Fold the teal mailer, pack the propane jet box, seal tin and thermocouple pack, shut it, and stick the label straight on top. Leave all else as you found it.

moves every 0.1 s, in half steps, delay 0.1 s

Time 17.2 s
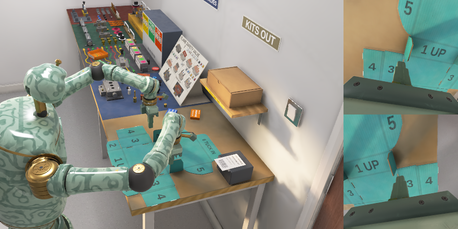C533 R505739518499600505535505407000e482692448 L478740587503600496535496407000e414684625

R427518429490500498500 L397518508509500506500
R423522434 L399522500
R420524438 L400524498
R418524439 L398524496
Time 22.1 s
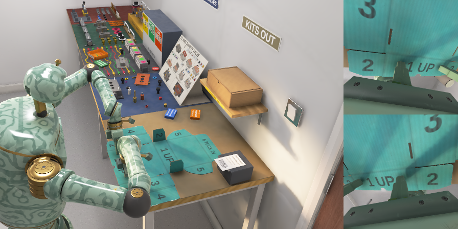C533 R462758521490596526534528410000e481705436 L448759556510596474535472410000e407694632

hold
R502476492497500497500 L496476507506500501500
R507436479489500495500 L490436522511500505500
R513414464485498494500 L483414535515500506500
R518416453483498494500 L479416546517500506500
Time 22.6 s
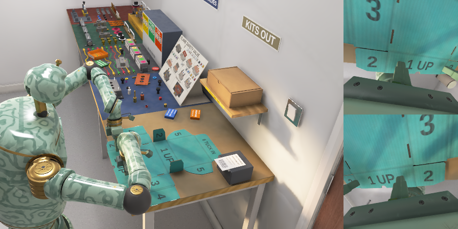C533 R463751519492597522535524409000e481699436 L447752559509597478535476409000e406688632

R519438463483492494500 L477436538517500506500
R516466494487478495500 L475466517513500505500
R515486514489468495500 L477486503511500505500
R515492522489466493500e510500544 L476492498511502505500
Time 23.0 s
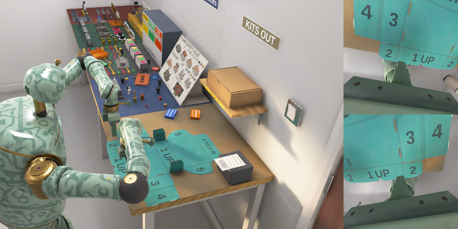C533 R467737514495599510546511412000e480686438 L442738566505599490536489407000e401675631

R515494522491466494500 L475494494511500505500
R513494524491466494500 L473494493511500505500
R513496524493466494500 L475496494507500504500
R512498526497466495500 L477502494505500503500
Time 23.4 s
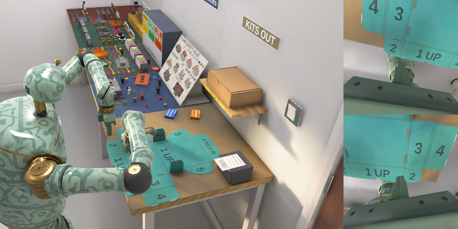C533 R470736518498600502566503425000e481686445 L437737565501600498536497407000e402671629

R512502526499466498500 L477506492
R512506526498466500500 L480506489
R512506528500466500500 L480508489
R510506527502464499500 L480510491
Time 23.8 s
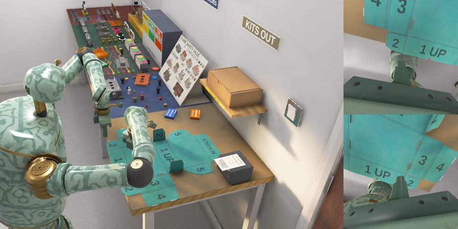C533 R473737524499600500583500445000e482688452 L432738563500600500536500407000e403669627

R510508525500464498500 L483514492
R511512523500466500500 L489518493
R511520523500466500500 L493526496
R511524521502464499500e501542521 L499534498
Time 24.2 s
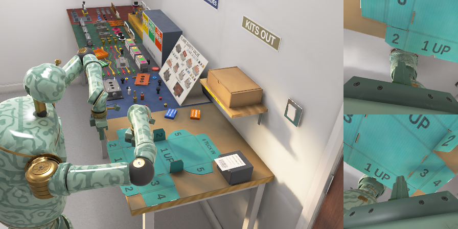C533 R476739530499600500595500470000e482693458 L429742561500600500536500407000e405670627

R510524519502464499500 L502538500
R510526517500466500500 L502538500
R510528517500466500500 L502534500
R507530512500464500500 L502530500
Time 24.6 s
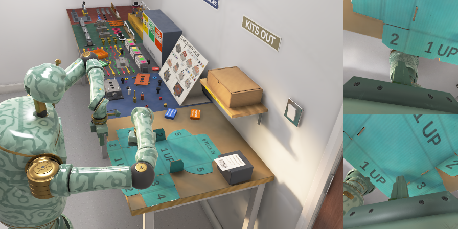C533 R479745534500600500600500497000e482701463 L429750561500600500536500407000e408675627

R505522505500472498500 L502520500
R501510502
hold
hold
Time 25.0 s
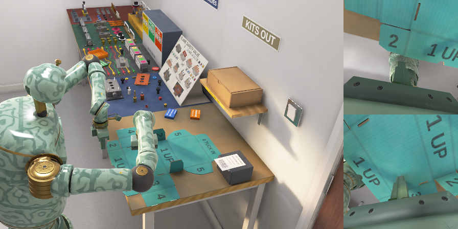C533 R480750536500600500599500516000e482707465 L429755561500600500536500407000e409679627

hold
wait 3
R500498498
hold
R498498500
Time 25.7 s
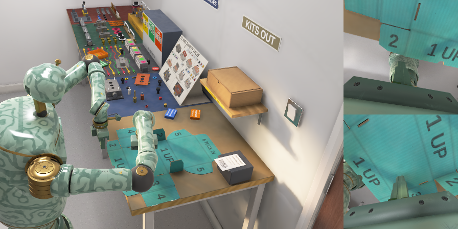C533 R480749536500600500599500516000e482707465 L429754561500600500536500407000e409679627

hold
R497498495500504500500 L500500502
R494498472500522500500 L503498513
R492500449500544500500 L504496528
R490500438500554500500e504488439 L504494534
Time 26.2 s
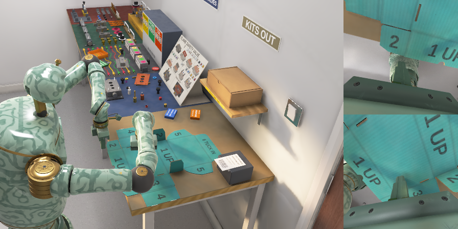C533 R479749534500600500600500508000e482706462 L430754563500600500536500407000e408679628

R488500438500554502500 L504494534
R488500438500554502500 L506496534
R488500438500556500500 L505496532
R488502438498556500500 L504496534
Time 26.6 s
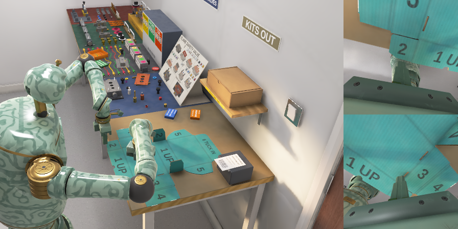C533 R477750518500600501593500462000e482701444 L431754571500600499536500407000e399681634

R490502438498554501500 L506496534
R491506436500554502500 L509500537
R491510434500554502500e481500434 L513504538
R491512434498554500500 L515506539
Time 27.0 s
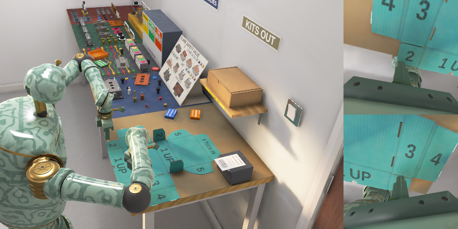C533 R476751506500600501572500431000e480699433 L432753578500600499536499407000e394682637

R493514437498552500500 L515508539
R493518451500542502500 L511514530
R493524468500528502500 L506520518
R498530483 L504528509
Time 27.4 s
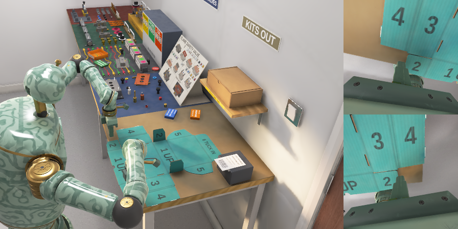C533 R474754493500600501541501409000e475699420 L436756586500600500536500407000e390686640

R499530496500502500500 L501530504
R498520500 L500518500
hold
hold
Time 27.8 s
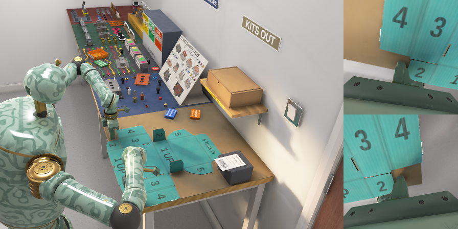C533 R474760491500600501536501407000e474702418 L436760587500600500536500407000e390688640

R496500509 L501504488
R492498517 L503500478
R495496513 L505500481
R499492506 L502496490
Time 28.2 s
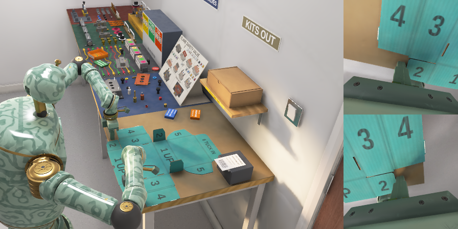C533 R473760493500600500536500407000e475702420 L436760586500600500536500407000e392688639

R499478504 L501480494
R496462507 L502462492
R493454513 L504452484
R492456517 L504454483
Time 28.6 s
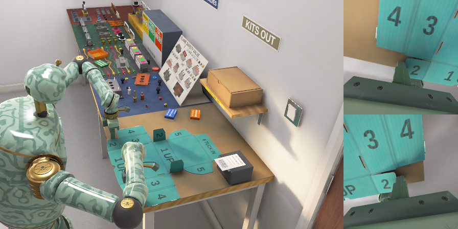C533 R473754494500600500536500407000e476697422 L437755584500600500536500407000e393684638

R499476504500500500500 L499476498
R506502485 L494502515
R505538479506500501500 L491538520495500497500
R505560481512500503500 L492560517491500496500
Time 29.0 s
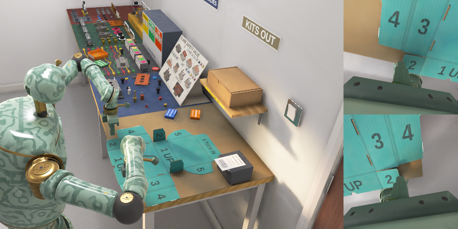C533 R473750494500600500536500407000e476696421 L437752584500600500536500407000e392683638

R503542488 L496542509492500498500
R501512496502500500500 L499512504
L498500501500500498500
hold
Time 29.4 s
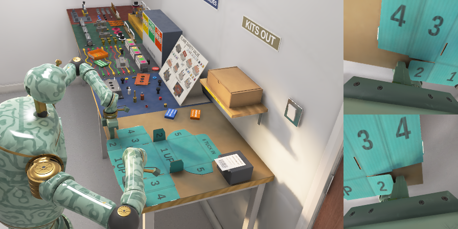C533 R474759491498600505536505407000e473702416 L436760586501600495536495407000e388690641

hold
R498500510509500504500 L505498489490500498500
R493498519519500507500 L509498482481500493500
R494490517523500508500 L508490483478500490500
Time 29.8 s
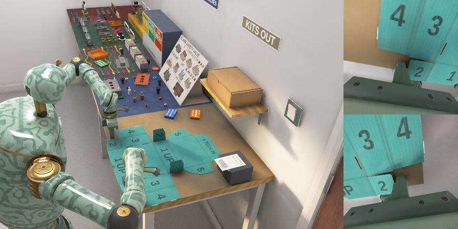C533 R474759492497600508536508407000e473703415 L437760586503600492536492407000e387690641

R494478515525500508500 L506480485476500490500
R491470518526500510500 L505470481474500490500
R488468526526500510500 L509466473474500490500
R486470534524500510500 L511468464475502492500
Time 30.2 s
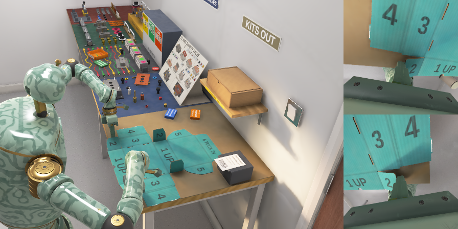C533 R472754496490596528534530411000e468705408 L438755582511596473535470411000e378694644

R481476543522500510500 L515474454477502492500
R481476555513500505500 L521476446487500495500
R474476566 L522478433
R475492562498500500500 L522492435500500500500
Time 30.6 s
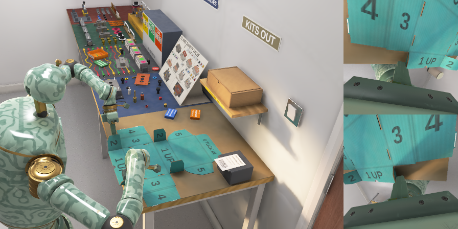C533 R469749505485591539533542415000e470706411 L442750573515591461532458415000e381694644

R479510554497500497500 L519508445504500501500
R483524545493500496500 L516524452509500504500
R485532537487500495500 L514536460513500505500
R490538526483500494500 L509540471515500506500
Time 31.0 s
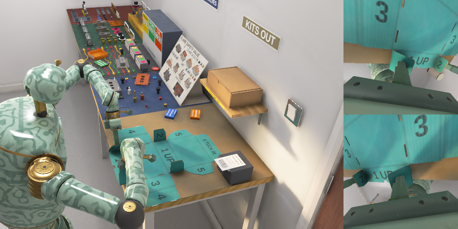C533 R464751518486593534533537413000e479705429 L447752559513593466533463413000e401691636

R491536518485500494500 L504536483516500504500
R494520509491500496500 L502520492510500502500
R498498500 L500498500504500501500
R506460485493500496500 L495460513508500502500
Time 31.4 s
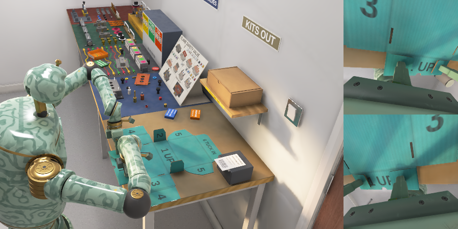C533 R462757522490596526534527410000e481705436 L448758556510596474534472410000e407690631

R511422470487500495500e499438496 L489422528513500505500
R514412458485498494500 L479412542517500506500
R519424455483496494500 L477422546517500506500
R520450478485484494500 L476450529513500505500
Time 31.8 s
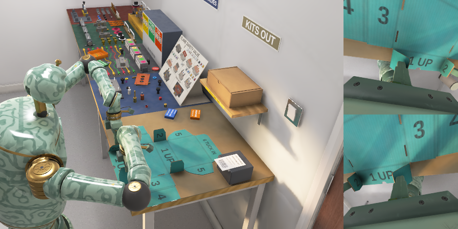C533 R465742515494598516536517408000e480691434 L445743563507599485535483408000e402676631

R516476504489472495500 L475476508511500505500
R514490518489468493500 L475490500511500505500
R515492522491466494500 L474492496511500505500
R515492524491466494500 L473492493509500504500
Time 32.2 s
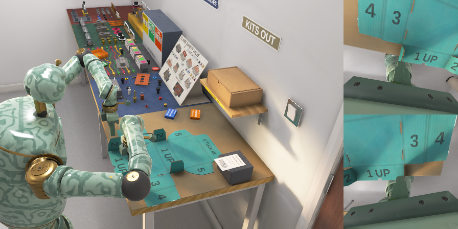C533 R469737516496600506555507417000e481687442 L440738565503600493536493407000e401670629

R515494524491466494500 L473494493509500504500
R513498524495466495500 L477500494507500504500
R512502526497466497500 L477504492503500503500
R512504526499466498500 L480506491502500500500
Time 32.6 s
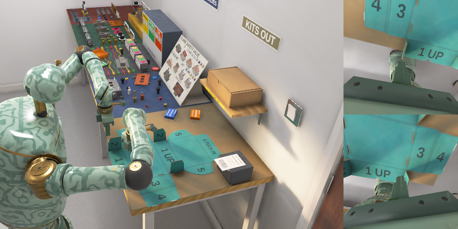C533 R472736521499600500575501434000e482687450 L434738564500600499536499407000e402667627

R512504528500466498500e504524526 L480508491
R510506527502466500500e504528528 L480508489
R510508527502464500500e503524523 L482510489
R510512525500464500500e502526525 L485516492
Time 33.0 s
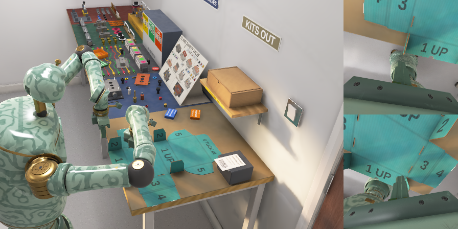C533 R475737527499600500590501457000e482692456 L430739562500600500536500407000e403667626

R511514523500466498500 L491522496
R511520521500466498500 L496532499
R512524519500464500500 L500536498
R510526519500464500500 L502538499
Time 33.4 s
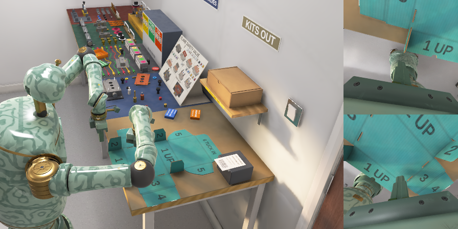C533 R477741532500600500599500483000e482699462 L429746561500600500536500407000e406670626

R510526517502466500500 L502536500
R509528513502466499500 L501532502
R506528510500468498500 L502526500
R503516505500480500500 L502514500
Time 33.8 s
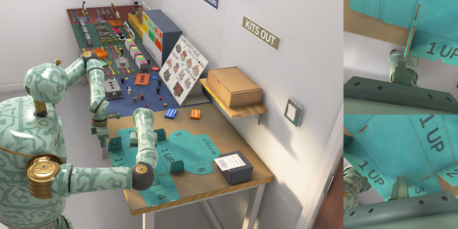C533 R480748536500600500600500510000e482707465 L429753561500600500536500407000e409675626

hold
hold
R498500500
hold
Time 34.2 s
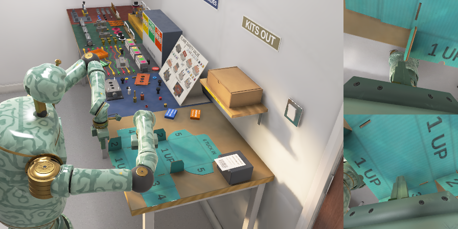C533 R480749536500600500599500516000e482707465 L430755561500600500536500407000e409676626

hold
R500514500500486500540e498524501 L502500500
R500530500500472500540e495542503 L504500499
R500534500500472500540 L506500499
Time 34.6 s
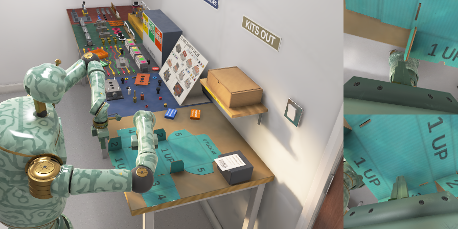C533 R480751536499600500598501520000e481710465 L430755561500600500536500407000e409676626

R498534500500478498533 L506498499
R498534500500488498500 L506498499
R498530500 L506498499
R500518500 L508500502
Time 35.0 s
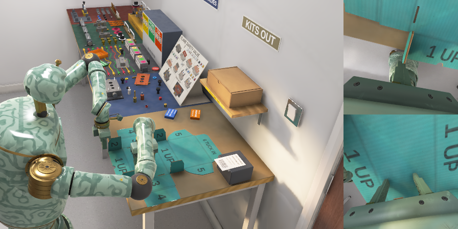C533 R480759536500600500593500536064e480718465 L431755561500600500536500407000e409676626

L511498505
L515478506
L519458507
L528454511
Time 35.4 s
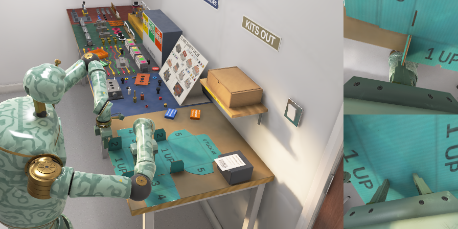C533 R480759536500600500593500536064e480718465 L434751562500600500536500407000e408674626

L539458516
L551464519
L558470522
L564484524
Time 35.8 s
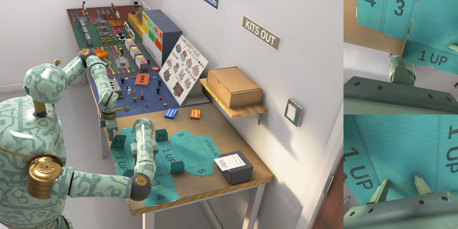C533 R480759536500600500594500535064e480718465 L442742565500600500536500407000e407671625

L568496525
L566514526
L558520522
L539494518
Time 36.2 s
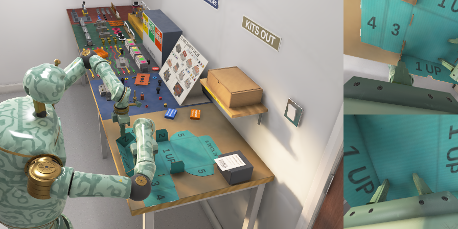C533 R480759536500600500594499535064e480718465 L455740570500600500536500407000e410673624

L528464513
L545454517501502496500
L570468525501502494500
L585488531504500491500
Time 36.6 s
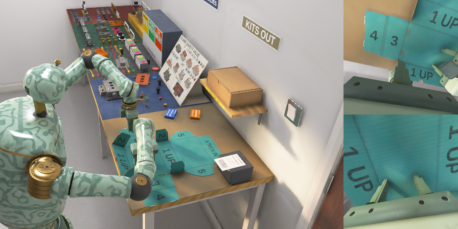C533 R480759536500600500594499535064e480718465 L465734574501600500535500406000e412671621

L589502532505500487500
L590510534505500487500
L592512535505500489500
L591512532502500490500
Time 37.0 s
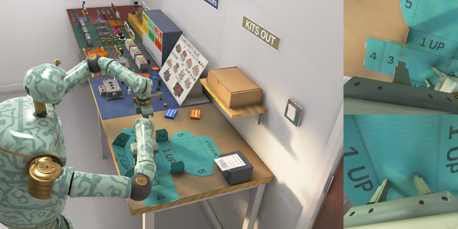C533 R480759536500600500594500535064e480718465 L484734581509600504535500406000e420676616

L589514532502500492500
L589516532
L584516528
L551512519
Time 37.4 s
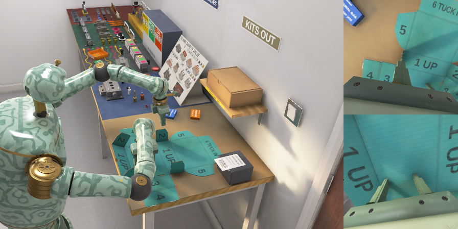C533 R480759536500600500594500535064e480718465 L504737589512599504535500406000e430684605

hold
hold
hold
hold
